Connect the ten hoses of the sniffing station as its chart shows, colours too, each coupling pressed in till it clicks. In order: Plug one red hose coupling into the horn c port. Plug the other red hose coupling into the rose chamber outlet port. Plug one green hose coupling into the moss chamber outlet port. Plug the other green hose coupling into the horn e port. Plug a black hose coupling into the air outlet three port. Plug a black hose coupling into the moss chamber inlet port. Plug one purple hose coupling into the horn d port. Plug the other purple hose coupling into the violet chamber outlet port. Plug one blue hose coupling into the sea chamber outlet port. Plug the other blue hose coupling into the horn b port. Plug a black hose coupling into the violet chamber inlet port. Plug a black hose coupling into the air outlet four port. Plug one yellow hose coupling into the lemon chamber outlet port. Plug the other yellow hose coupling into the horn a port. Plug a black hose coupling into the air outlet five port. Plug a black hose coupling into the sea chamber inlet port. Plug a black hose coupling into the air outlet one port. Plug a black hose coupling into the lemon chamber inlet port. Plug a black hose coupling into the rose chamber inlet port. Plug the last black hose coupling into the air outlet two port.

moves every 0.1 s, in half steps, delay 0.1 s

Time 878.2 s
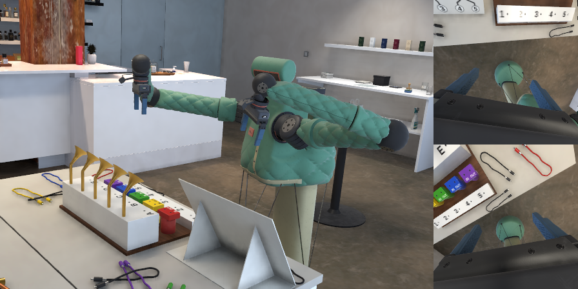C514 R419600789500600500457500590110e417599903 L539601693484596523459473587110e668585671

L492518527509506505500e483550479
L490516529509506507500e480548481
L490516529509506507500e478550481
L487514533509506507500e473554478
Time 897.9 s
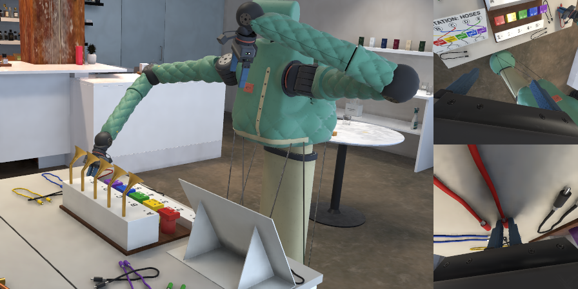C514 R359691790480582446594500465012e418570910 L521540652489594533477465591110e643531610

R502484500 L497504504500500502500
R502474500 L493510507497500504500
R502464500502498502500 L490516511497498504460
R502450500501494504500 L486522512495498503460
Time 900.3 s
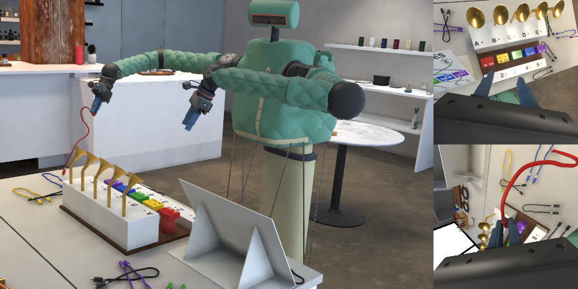C514 R368603776473581448513556582012e428547924 L477593681455589500475487596050e603545603

R557460423516454532500e451524445 L457552530490496511500e425530504
R562462418517452535500 L457552530488496512500
R560460419517452535500 L458550528488496512500
R562462420517450535500 L459550531490496513500
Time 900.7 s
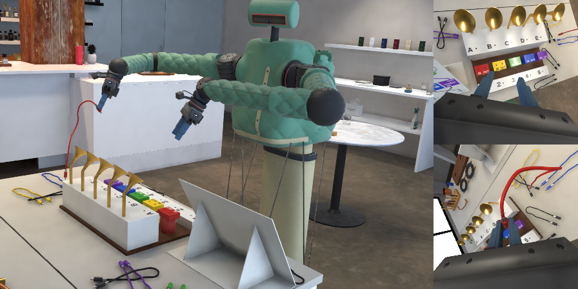C514 R379595761472581448472545585012e420551915 L467604687448585492473492596050e589551604

R562460418517452535500 L459550531490496511500
R562462420517452535500 L464542527491498509500
R564460418519452535500e443516405 L470538524491498509500
R562460418519452535500e445512401 L475532521493498509500
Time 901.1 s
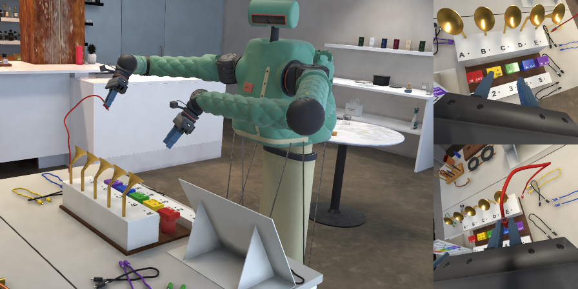C514 R391588744470580448435523573012e410556900 L459614693443581486472497596050e576560607

R562460420517452535500e450506396 L477528517495498507500
R562464420518452533500 L482522514495498505500
R559462423518454533500 L488518512495498503500
R554462429518458531500 L493508509
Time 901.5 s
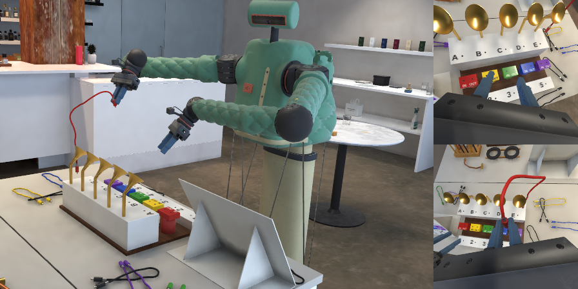C514 R403581728468580448412496548012e400557881 L454620696440578482470499595050e568566610

R552466433516460529500 L495506507500500502500
R545472442515466524500 L499502504500500502500
R539474451511470522500
R532478462510476518500
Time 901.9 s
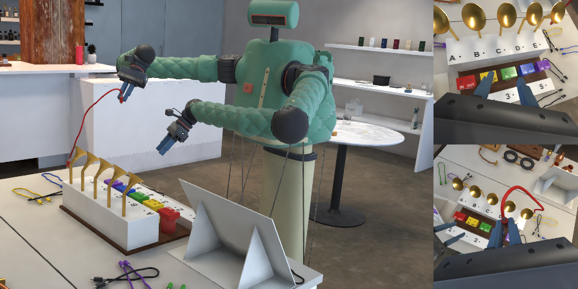C514 R412575714467579449406474521012e393555862 L452622697439577481470500595050e565568611

R526484471506482513500 L502496500
R519488480505488509500
R512492488503492506500
R509494493
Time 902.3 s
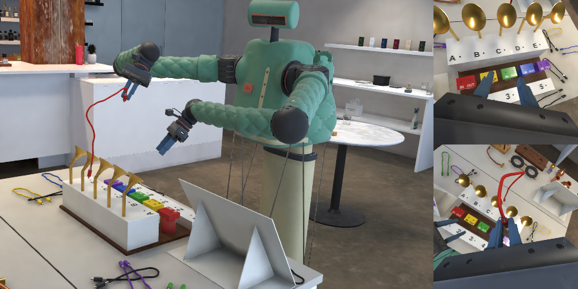C514 R416572709466579449407465508012e391553853 L452622697439577481470500595050e565568611

R506496497
hold
hold
hold
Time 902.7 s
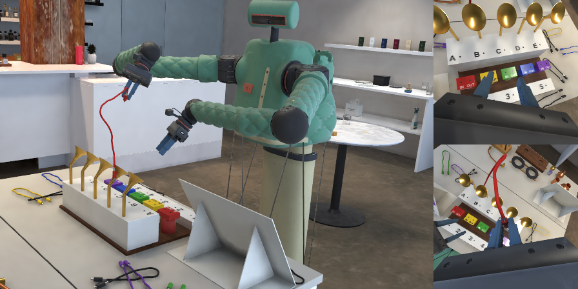C514 R417572708466579449407465507012e391553851 L452622697439577481470500595050e565568611

hold
L504498499
L506498497
L506498497
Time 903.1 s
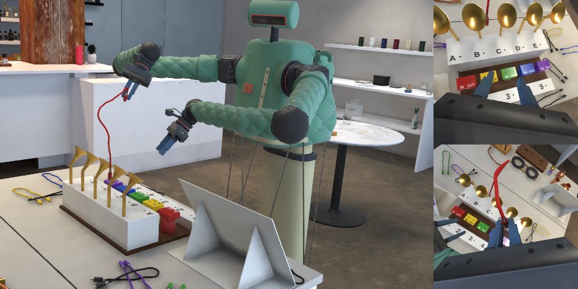C514 R417572708466579449407465507012e391553851 L452622697439577481470500595050e565568611

hold
hold
hold
hold
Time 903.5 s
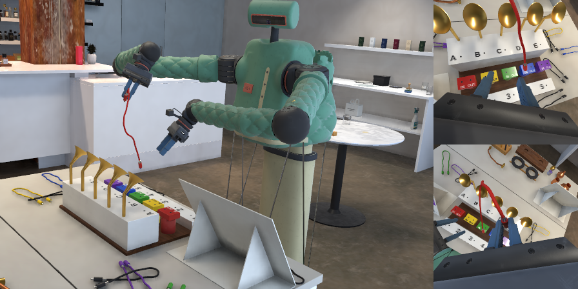C514 R417572708466579449407465507012e391553851 L453622697439577481470500595050e566568611

hold
hold
hold
hold
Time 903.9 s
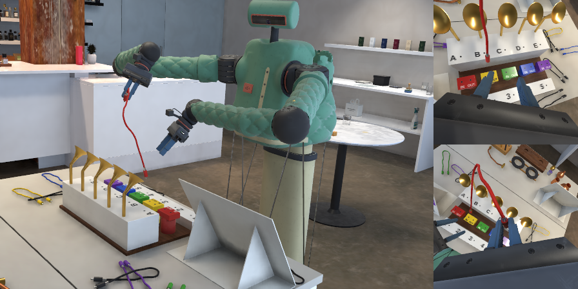C514 R417572708466579449407465507012e391553851 L453622697439577481470500595050e566568611

hold
hold
hold
hold
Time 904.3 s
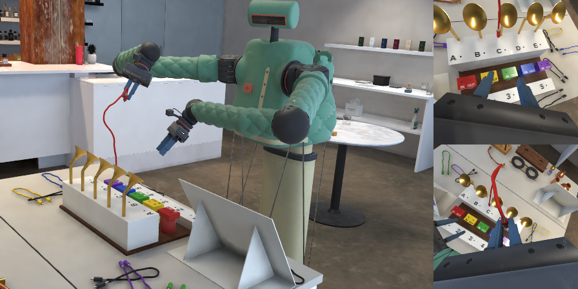C514 R417572708466579449407465507012e391553851 L453622697439577481470500595050e566568611

hold
hold
hold
hold
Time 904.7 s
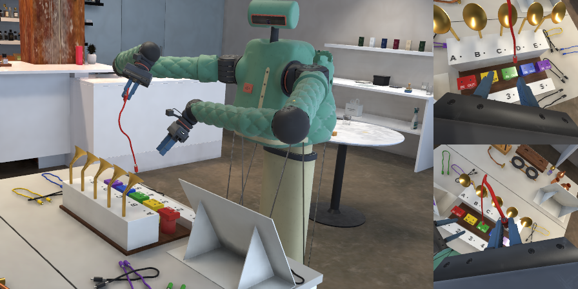C514 R417572708466579449407465507012e391553851 L453622697439577481470500595050e566568611

hold
hold
hold
hold
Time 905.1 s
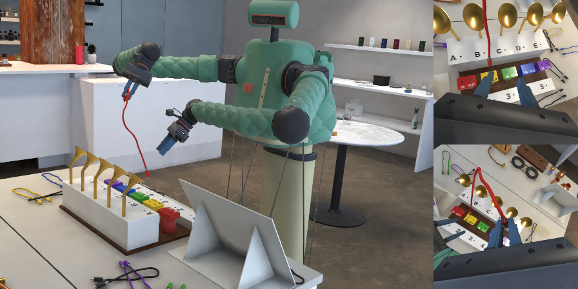C514 R417572708466579449407465507012e391553851 L453622697439577481470500595050e566568611

hold
hold
hold
hold
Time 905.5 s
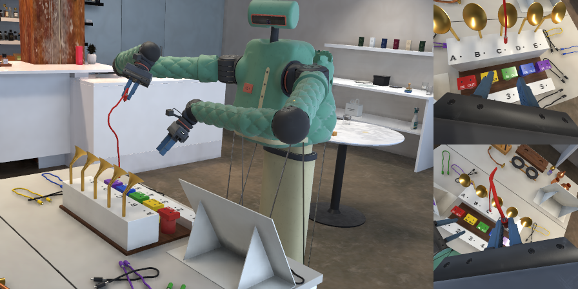C514 R417572708466579449407465507012e391553851 L453622697439577481470500595050e566568611

hold
hold
hold
hold
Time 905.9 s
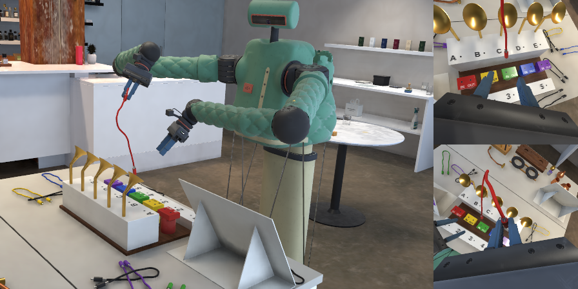C514 R417572708466579449407465507012e391553851 L453622697439577481470500595050e566568611

hold
hold
hold
hold
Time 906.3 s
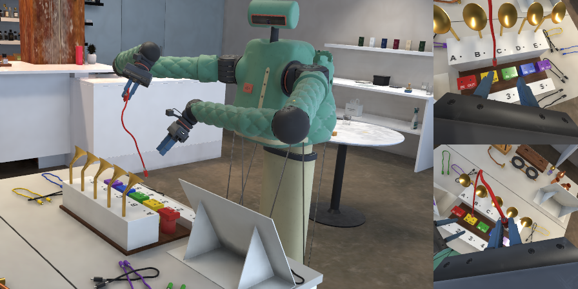C514 R417572708466579449407465507012e391553851 L453622697439577481470500595050e566568611

hold
hold
hold
hold
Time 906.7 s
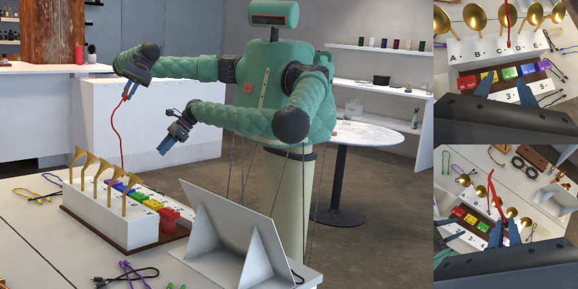C514 R417572708466579449407465507012e391553851 L453622697439577481470500595050e566568611

hold
hold
hold
hold
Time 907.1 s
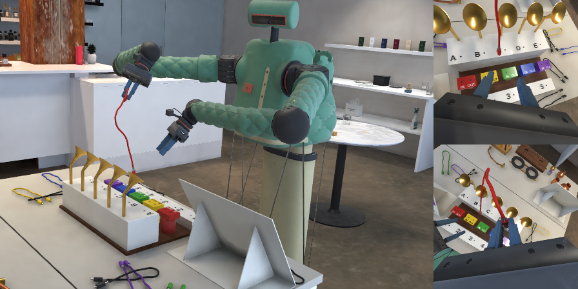C514 R417572708466579449407465507012e391553851 L453622697439577481470500595050e566568611

hold
hold
hold
hold
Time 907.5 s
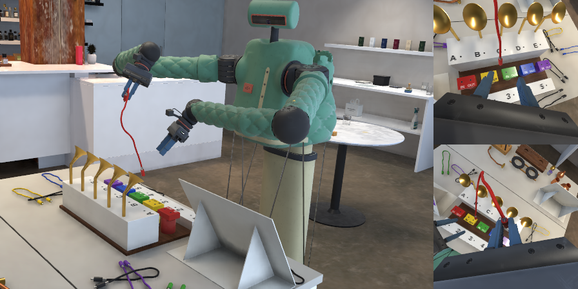C514 R417572708466579449407465507012e391553851 L453622697439577481470500595050e566568611

hold
hold
hold
hold
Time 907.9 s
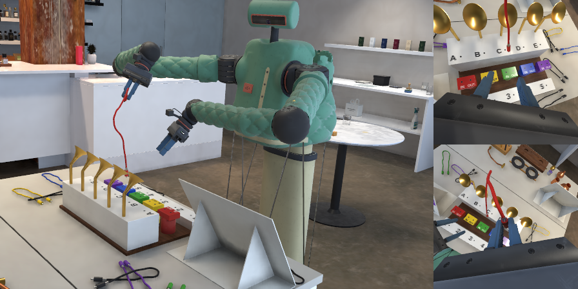C514 R417572708466579449407465507012e391553851 L453622697439577481470500595050e566568611

hold
hold
hold
hold
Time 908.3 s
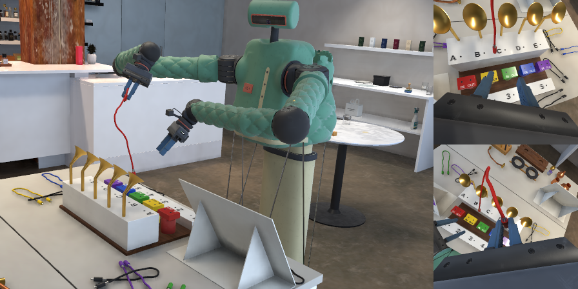C514 R417572708466579449407465507012e391553851 L453622697439577481470500595050e566568611

hold
hold
hold
hold
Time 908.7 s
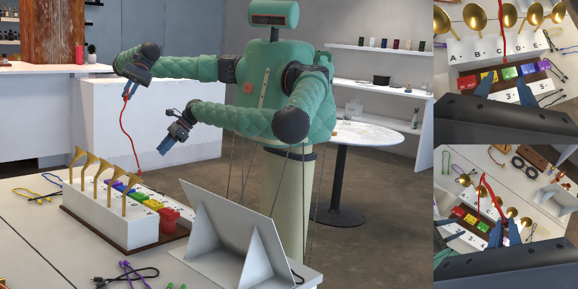C514 R417572708466579449407465507012e391553851 L453622697439577481470500595050e566568611

hold
hold
hold
hold
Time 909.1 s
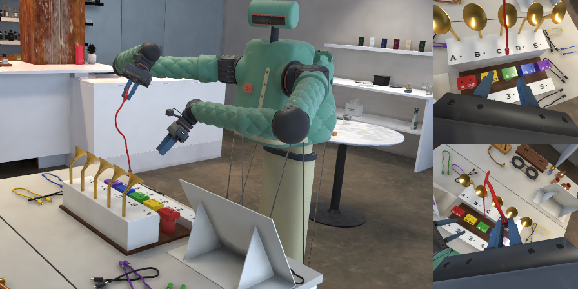C514 R417572708466579449407465507012e391553851 L453622697439577481470500595050e566568611

hold
hold
hold
hold
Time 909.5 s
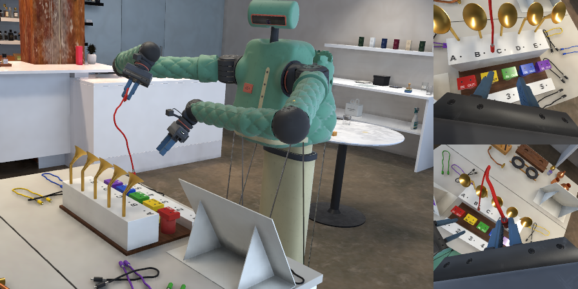C514 R417572708466579449407465507012e391553851 L453622697439577481470500595050e566568611

hold
hold
hold
hold
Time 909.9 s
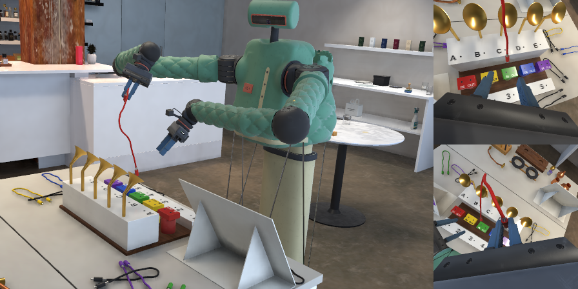C514 R417572708466579449407465507012e391553851 L453622697439577481470500595050e566568611

hold
hold
hold
hold
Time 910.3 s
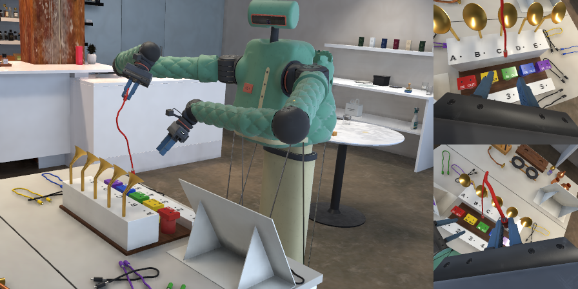C514 R417572708466579449407465507012e391553851 L453622697439577481470500595050e566568611

hold
hold
hold
hold
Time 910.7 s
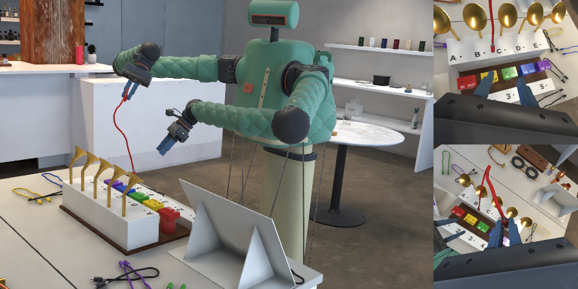C514 R417572708466579449407465507012e391553851 L453622697439577481470500595050e566568611

hold
hold
hold
hold
